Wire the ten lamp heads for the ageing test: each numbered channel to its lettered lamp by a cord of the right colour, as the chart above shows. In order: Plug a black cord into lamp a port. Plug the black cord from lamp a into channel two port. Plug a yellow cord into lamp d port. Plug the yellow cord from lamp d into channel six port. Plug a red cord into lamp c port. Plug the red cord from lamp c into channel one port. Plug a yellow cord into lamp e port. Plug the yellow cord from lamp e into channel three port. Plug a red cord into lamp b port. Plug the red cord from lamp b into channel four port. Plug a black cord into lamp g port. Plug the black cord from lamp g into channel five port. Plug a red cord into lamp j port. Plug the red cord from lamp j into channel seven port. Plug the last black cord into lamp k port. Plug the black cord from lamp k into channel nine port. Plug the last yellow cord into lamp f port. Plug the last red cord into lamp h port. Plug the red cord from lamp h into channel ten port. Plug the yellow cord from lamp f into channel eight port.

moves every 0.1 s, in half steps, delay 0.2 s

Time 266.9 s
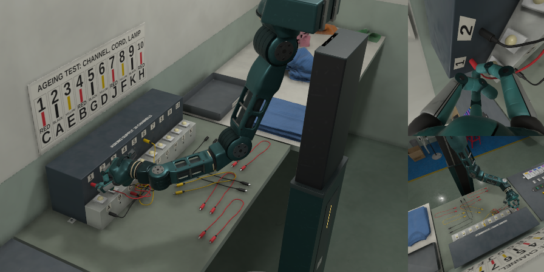C532 R419768597425563520548573451015t500529606i508504648m493504648e530726599

R507498498
hold
hold
hold
hold
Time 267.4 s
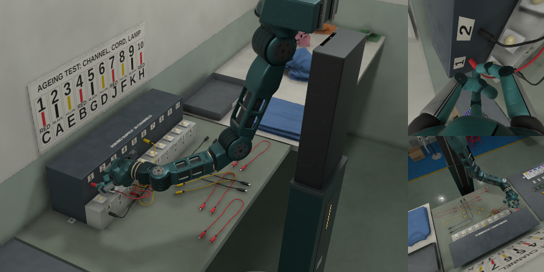C532 R419768597424562521547573451014t500529606i507504648m493504648e530726599

hold
Rt500500498i505503500m495503500
Ri508505499m492505499
Rt500500499
Rt500500501i511506502m489506502
Ri504502504m495503504
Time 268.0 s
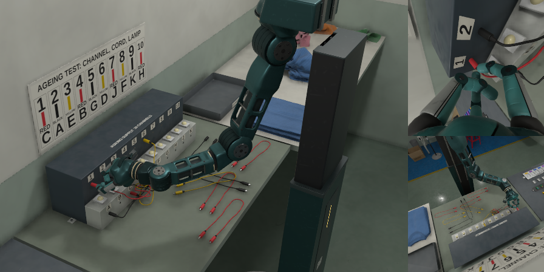C532 R420768597424562521547574451021t500529604i512507647m489507647e531726599

Rt500500502i500500504m500500504
Ri497498503
Rm503499502
Ri499499501
hold
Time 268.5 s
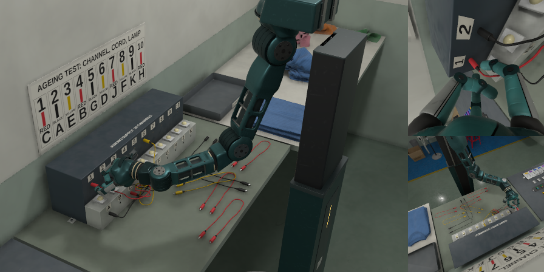C532 R420768597424562521547573451028t500530607i516509651m484509651e531726599

hold
R501484498
R504464498
R507438498
R508424496
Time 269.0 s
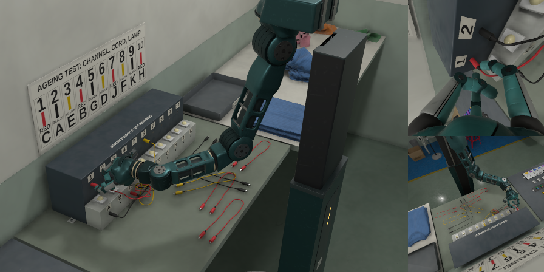C532 R420766597424562521547573451027t500530607i516509652m484509653e531726599

R505430496
R501448498
R500472500
hold
hold
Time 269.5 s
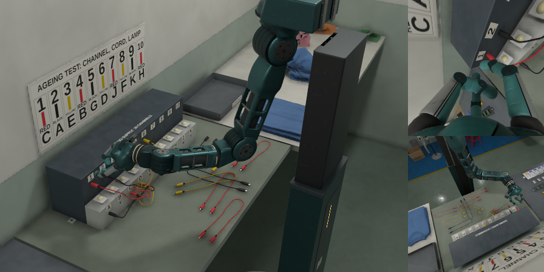C532 R421750596424562521547573451027t500530607i516509652m484509653e534727600

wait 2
R500490500e502490501
R500474500e502474501
R500462500e502462501
R500466500e502462501
R500478500e502476501
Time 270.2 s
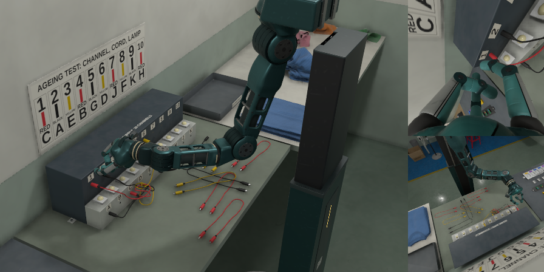C532 R421747596424562521547573451027t500530607i516509652m484509653e534725600

hold
hold
hold
hold
hold
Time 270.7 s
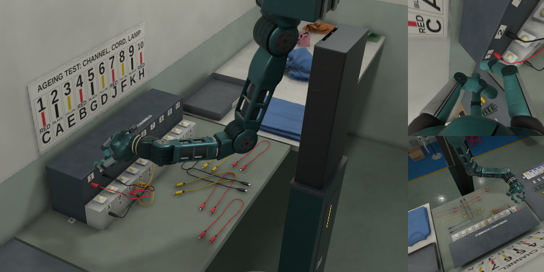C532 R421742596424562521547573451027t500530607i516509652m484509653e534720600

R508492503503492502500
R517486508509482504500
R530490517521468506500
R541498529531456506500
R555514539537450501500
R568530546538452496500
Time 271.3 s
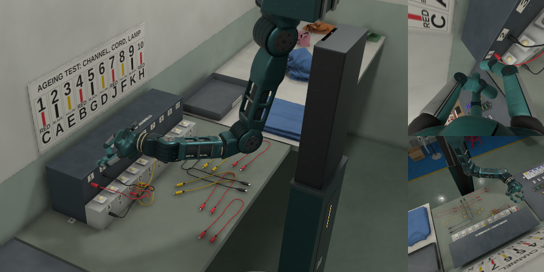C532 R424740597421559516550578462027t500530607i516509652m484509653e541722604

R577546553536458492500
R583560560532462487500
R585566567526470482500
R586570572521476478500
R585570577517482478500
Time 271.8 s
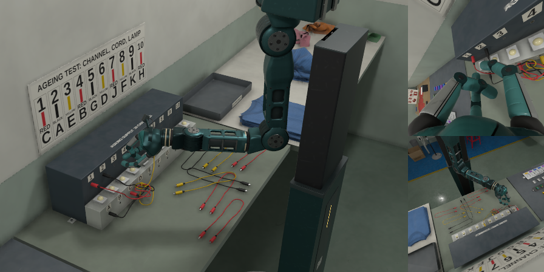C532 R442749610420561503561579509027t500530607i516509652m484509653e564723609

R583570580511488478500
R584568581506492479500
R585564579501492478500
R588560576498490479500
R589558572494486481500
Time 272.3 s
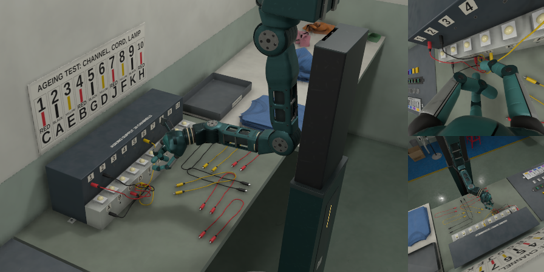C532 R464767629432574500571565529027t500530607i516509652m484509653e570721600

R592556564488480483500
R592554554482476487500
R573554543480474490500
R547554531483476492500
R516548522489484494500
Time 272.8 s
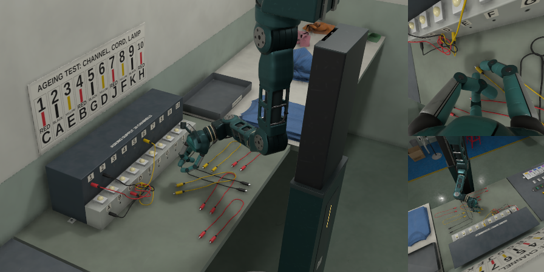C532 R488782645444581486574557535027t500530607i516509652m485509653e558723603

R494540515
R488526506
R493512502
R499504502
hold
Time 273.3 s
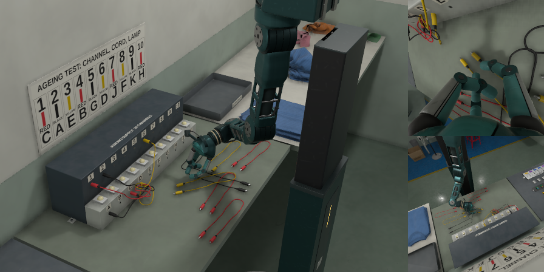C532 R493793650449581472572558538027t500530607i516509652m485509653e552722619

hold
hold
R491512496
R483524492
R479532492
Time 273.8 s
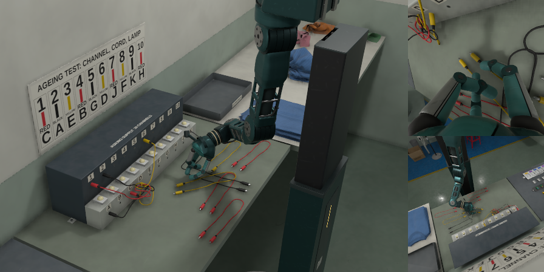C532 R492794650449582473572558538027t500530607i516509652m485509653e552722619

R482534494
R486532495499500502500
R492526497
R498514499
R500510500i501500501
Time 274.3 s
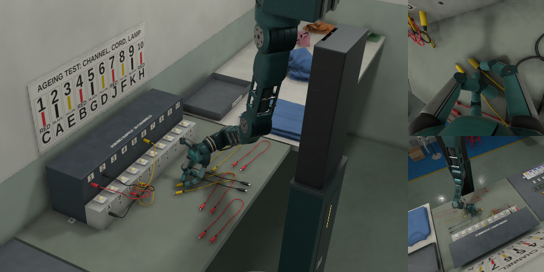C532 R488801648449581472572558538027t500530607i516509652m485509653e549721625

Ri502501503m497501502
Rm496502502
Ri492495501m509495500
Ri483490490m516490490
Ri485491490m515491490
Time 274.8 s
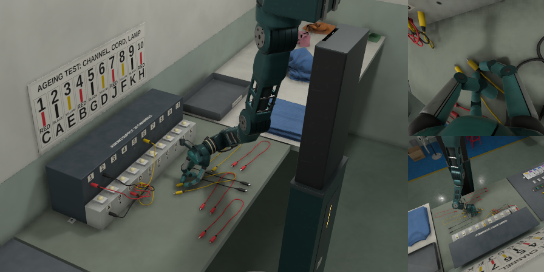C532 R488802649448581472571559538025t500530607i514508652m486508652e548721627

Ri492496493m509495493
Ri494498496m508496495
Ri494498497
Rt500500499i494498497
Ri494498497m509495495
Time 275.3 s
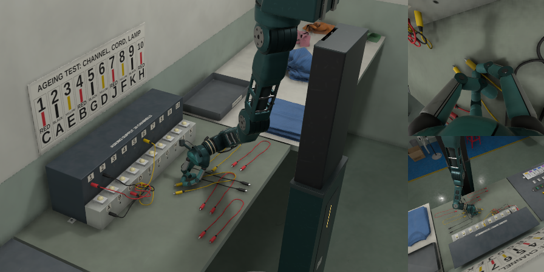C532 R488803649448581472572559538016t500530607i508505649m492505649e548721627

Ri494498497
Rt500500501i495498498m509494495
hold
hold
hold
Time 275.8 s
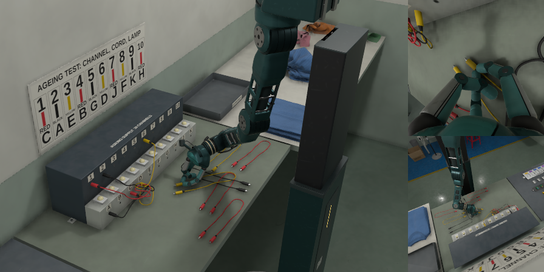C532 R488803649448581472572559538016t500529607i509505649m492504649e548721627

R500500500
R500498500
R500496500
R500492500
R496480502503502500500i493496496m508495495
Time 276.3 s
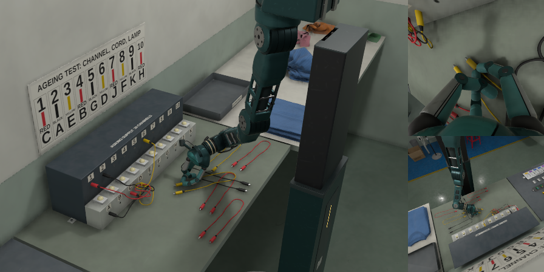C532 R488803648449581472572559538015t500530607i509505650m493504649e548721627

R494468505507504500500i491495494m510494493
R482460514516514499500i489494493m511494493
R470458523526528499500i488493492m512493492
R460458527533540500500t500500498i487493492
R454458528536548502500t500499497
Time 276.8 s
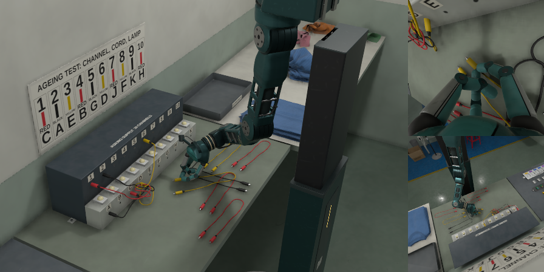C532 R486797650448583479574556538015t500530607i509505650m494503649e551722619

R457460517534548505500
R464462505528546506500
R470466490522542507500
R474470478518538509500
R475474466516534509500
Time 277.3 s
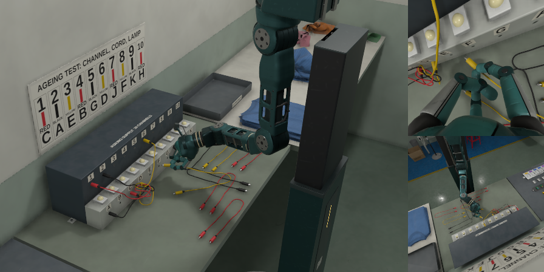C532 R476787656448582522585548522014t500529604i508505650m494503649e561723602

R479478459512530507500
R483486452512530504500
R486492452509530504500
R491508456510532503500
R499528462508534499500
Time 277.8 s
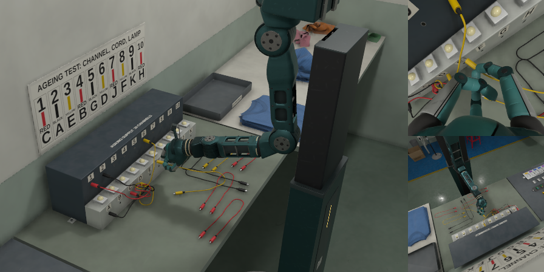C532 R470781648454575547586551502013t500528604i507504649m494504649e571722604

R495540476507526498500
R489542494504514498500
R490530503504506498500
R496514502
R500504500
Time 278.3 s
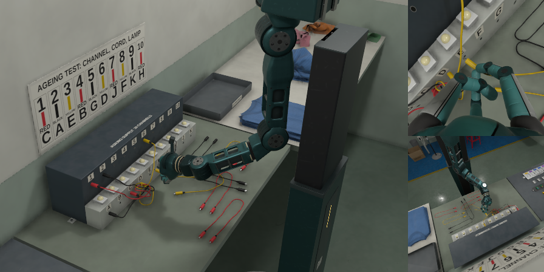C532 R469787641466571561584552487013t500529604i507504649m494504649e560723610

hold
hold
hold
hold
hold
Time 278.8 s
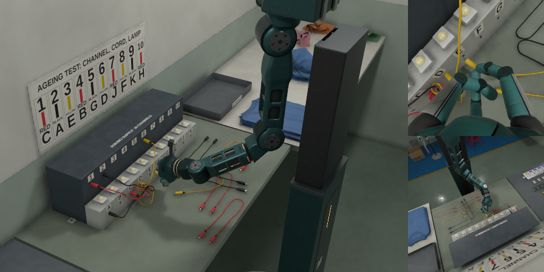C532 R468789641467571562585552486013t500528604i507504649m494504649e558723609

hold
R496500502495504494500
R492502504492508487500
R485502506489512482500
R485508506488514479500
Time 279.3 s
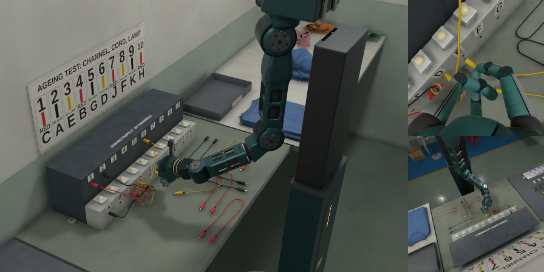C532 R468789641469572562585550485013t500529604i507504649m494504649e558723609

R486514505492510484500
R493520502
R495516504
R491506506
R488500506
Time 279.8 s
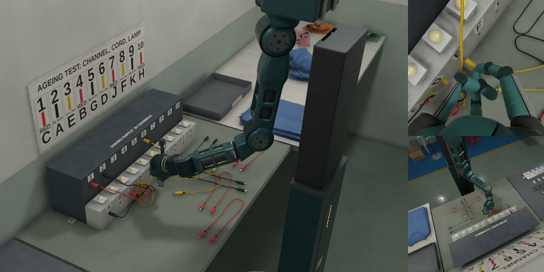C532 R465792643484580558589537474013t500528604i507504649m494504649e549723609

R488498506
hold
hold
hold
hold
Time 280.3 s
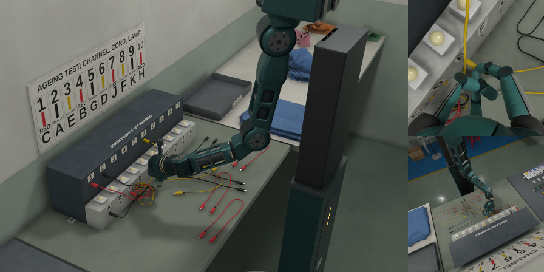C532 R464793644484580558589537474013t500529604i507504649m494504649e547723609

hold
R497498500504496511500
R500498500512490521500
R503500500517484528500
R506500499517480530500
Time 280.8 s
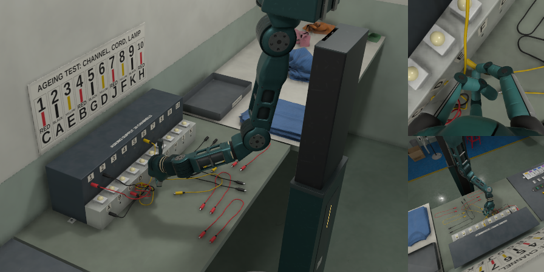C532 R464793644480578559588541476013t500528604i507504649m494504649e549723609

R506500499516480532500
R504500498517480530500
R496500499513486522500
R487498500508490513500t500501501
R481496506t500501502
